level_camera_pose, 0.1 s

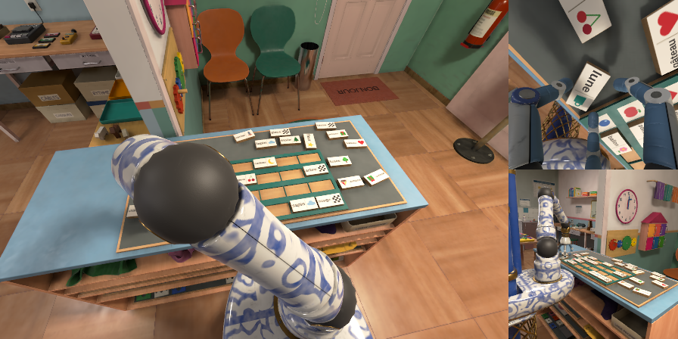R -253 615 307, -1 100 0, 79 0 61, 66, tips 0 -41 146, 35 20 146, -35 21 146. Base. Camera 663, 0 79 62, 100 0 0
R437654327499600500579500561066t500500500i500500500m500500500 B500500500

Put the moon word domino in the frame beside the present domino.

R437656327499600500578500562065t500499500
